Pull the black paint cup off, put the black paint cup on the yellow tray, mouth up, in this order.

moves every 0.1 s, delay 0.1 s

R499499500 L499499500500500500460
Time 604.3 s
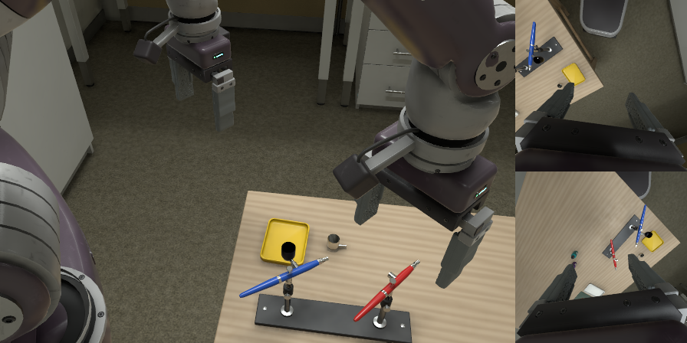C544 R536604329499600500435500576094e484503313 L476616404499600500435500576094e432508389

L501501497500504499460
L505504493500510497460
L510506489499516495500
L514508486498521494500
L515510483498525493500
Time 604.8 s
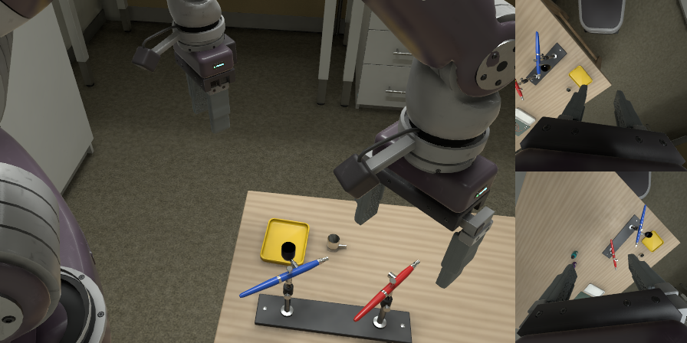C544 R536604329499600500435500576094e484503313 L480618401504600498450503586050e433509388

L515511482499526492500
R498499500 L515511483499525492500
L515511482498525493500
L515511482498526492500
L515511483498526492500
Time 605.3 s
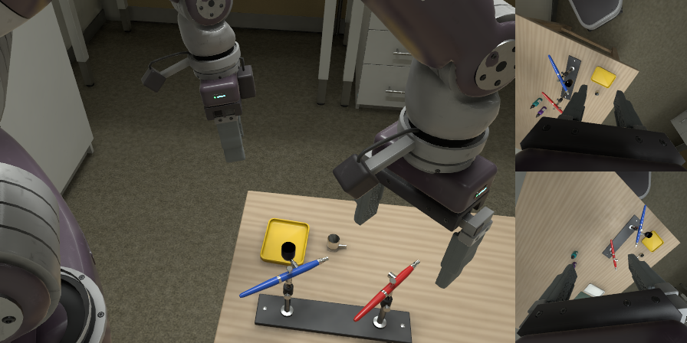C544 R536604329499600500435500576094e484503313 L490625391515598491498510600050e438513386

L515511483498526492500
L514511482498526492500
L513512482498525492500
L513512482498525492500
L513513482498526492500
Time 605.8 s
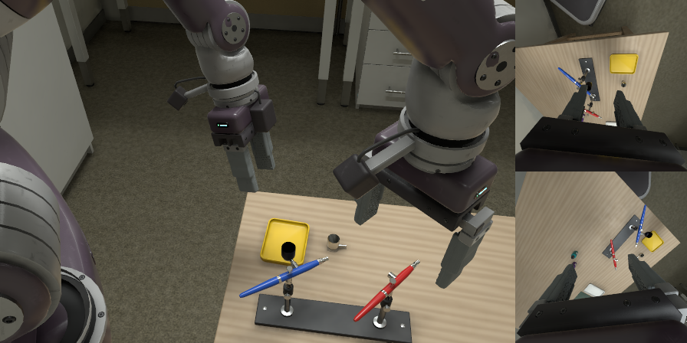C544 R536604329499600500435500576094e484503313 L498632381521595479546509588050e444521386

L512513483498525492500
L511514483498525492500
L511514484498526492500
L509514485499522493500
L507514488499516495500
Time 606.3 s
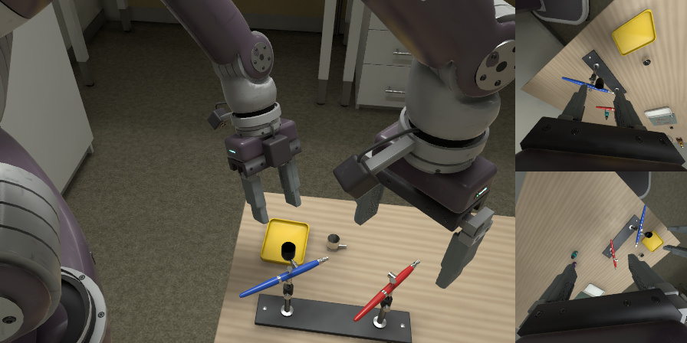C544 R536604329499600500435500576094e484503313 L505640372520592466583503555050e450532385

L504512490499509497500
L503510493
L501507496
hold
L499499500
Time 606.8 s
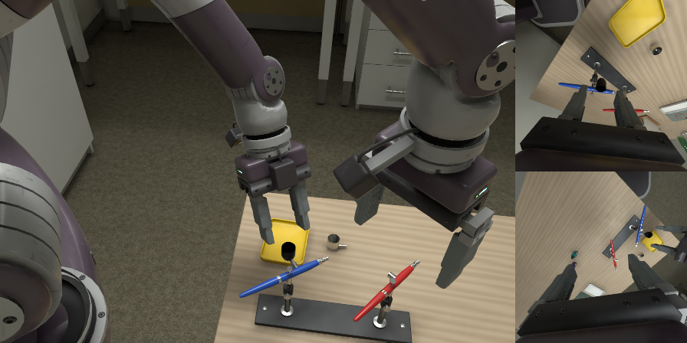C544 R536604329499600500435500576094e484503313 L508646368519591463589500546050e453540384

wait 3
L499499500500501500500
L498498500
hold
hold
L499500500
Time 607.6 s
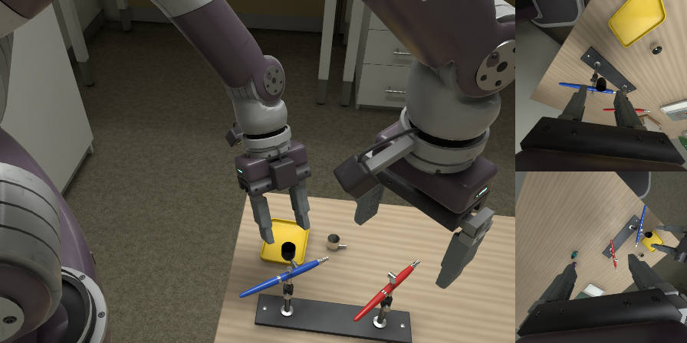C544 R536604329499600500435500576094e484503313 L508646368519591462589500545050e453540384

L500508497
L502515493
L502517492500499500500
L502514493
L501509495
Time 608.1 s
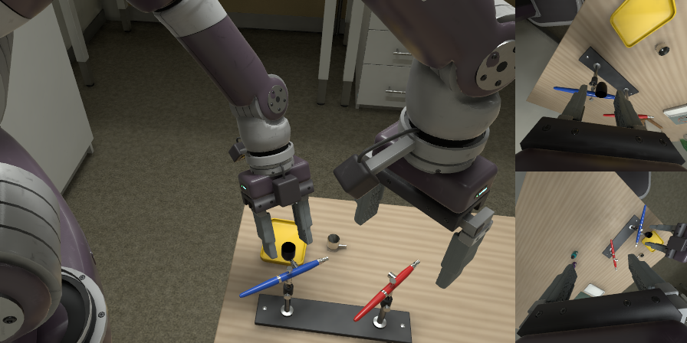C544 R536604329499600500435500576094e484503313 L509652365519591463589500546050e456544383

L500505498
L499502499
hold
hold
hold
L498499501500500499460
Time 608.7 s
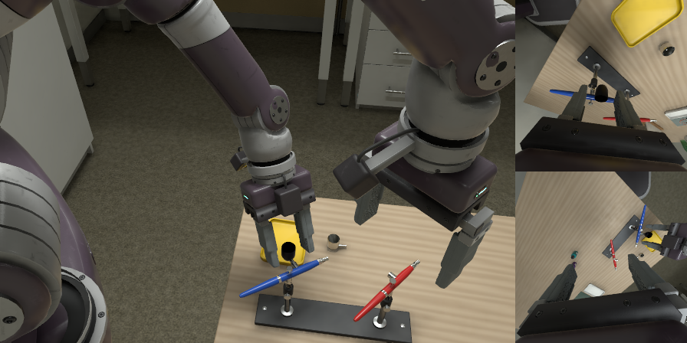C544 R536604329499600500435500576094e484503313 L510655364519591463589500546050e457547382

L498499501500500499460
L498499500500500500461
hold
hold
L498499502
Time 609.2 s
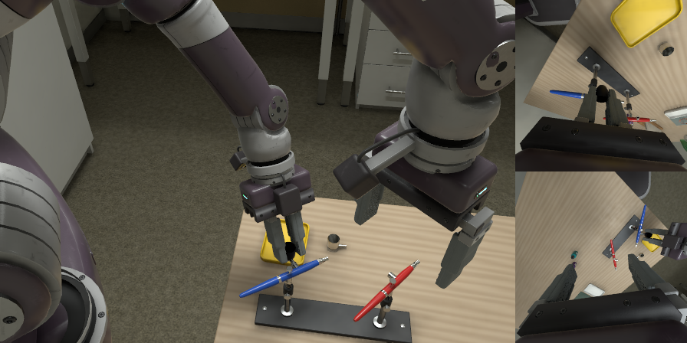C544 R536604329499600500435500576094e484503313 L510655364519591463589500546021e456547382

L497499504
L496499506
L494499509
L493499511
L494499509
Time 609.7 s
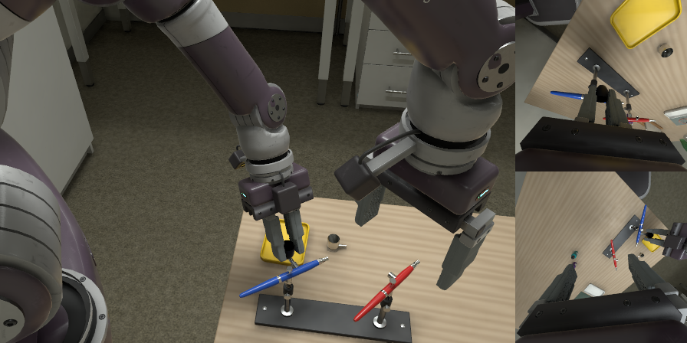C544 R536604329499600500435499576094e484503313 L509655366520590462589500546021e456547383

L496499505
L498499502
hold
hold
hold
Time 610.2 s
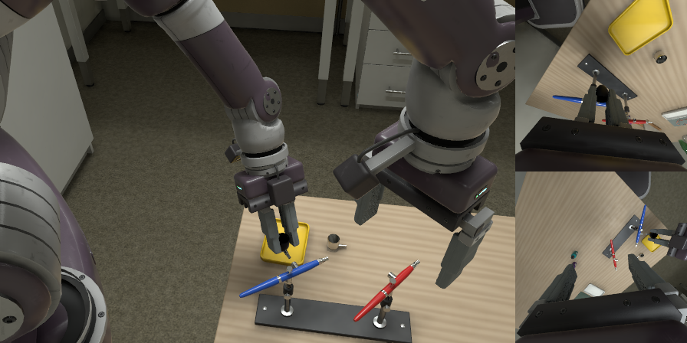C544 R536604329499600500435500576094e484503313 L507655369519591463589500546021e455546384

L499502510
L499507520
L501515531
L504523538
L505530538
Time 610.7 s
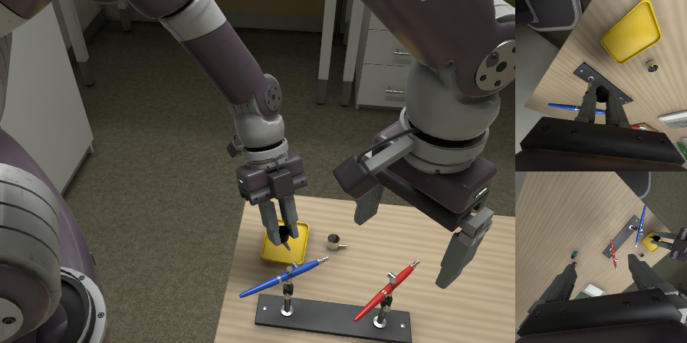C544 R536604329499600500435500576094e484503313 L508658377519591462589500545021e456551390

L505534533
L503531523
L501526513
L500518505
L499511501
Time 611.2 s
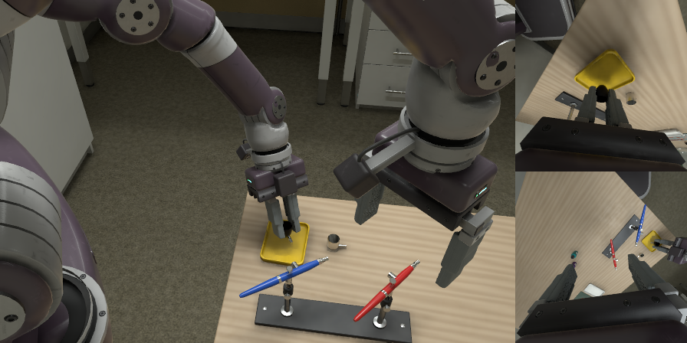C544 R536604329499600500435500576094e484503313 L510675392519591462589500545021e458569399

L499505500
hold
hold
hold
hold
L499501500
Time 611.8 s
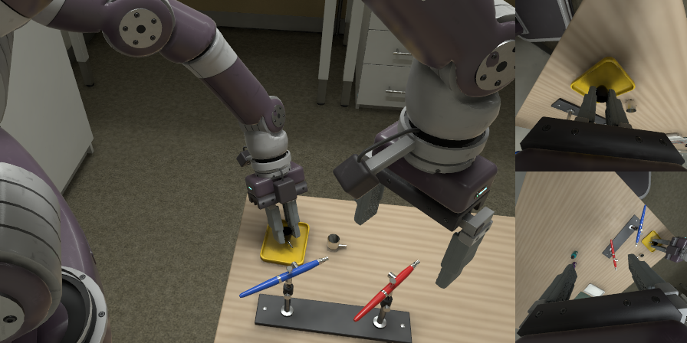C544 R536604329499600500435500576094e484503313 L510679392519591463589500546021e458572399

L499503500
L499504500
L499503500
L498503500
L498502500
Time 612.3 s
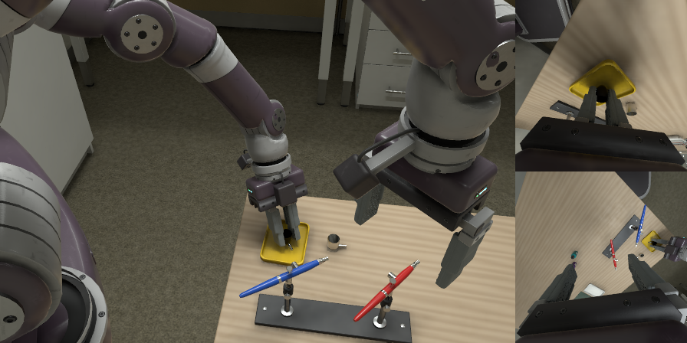C544 R536604329499600500435500576094e484503313 L511681392519591463589500546021e458574399

L499499500
L498499500
hold
hold
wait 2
L499499500500500500515
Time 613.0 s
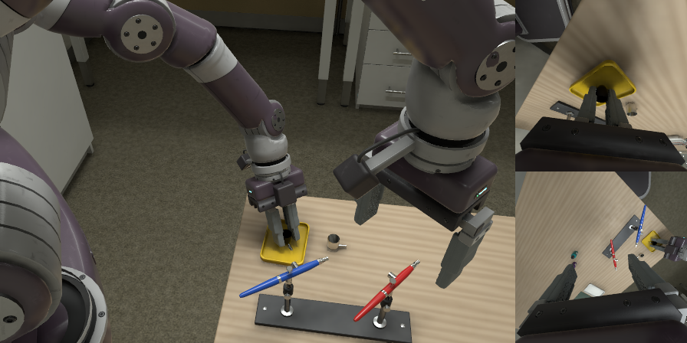C544 R536604329499600500435500576094e484503313 L510681392519591463589500546021e458574399

hold
hold
hold
L498498500
L498493501
L497486503
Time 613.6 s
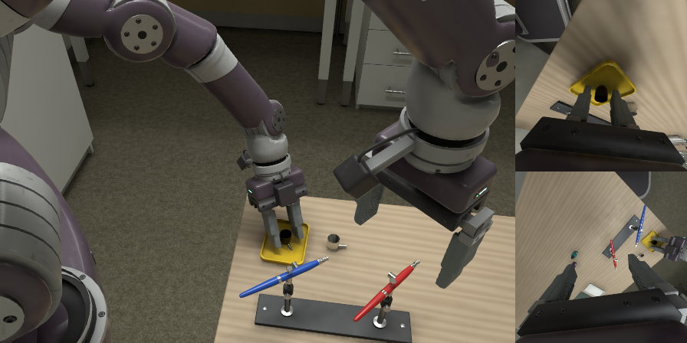C544 R536604329499600500435500576094e484503313 L510681392519591463589500546036e458574399

L497477504
L497471506
L495466507
L495464507
L495469506
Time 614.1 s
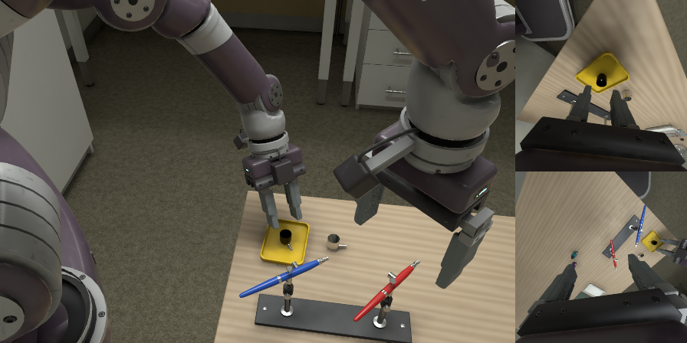C544 R536604329499600500435500576094e484503313 L509668395520591463589499546036e456562401

L496478505
L498488503
hold
hold
hold
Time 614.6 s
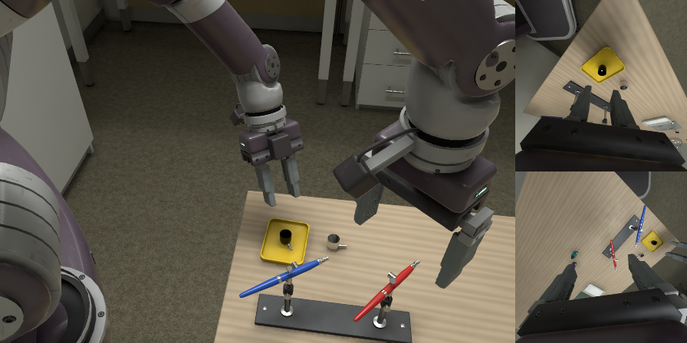C544 R536604329499600500435500576094e484503313 L508658397520591463589500546036e454554402

hold
hold
hold
hold
hold
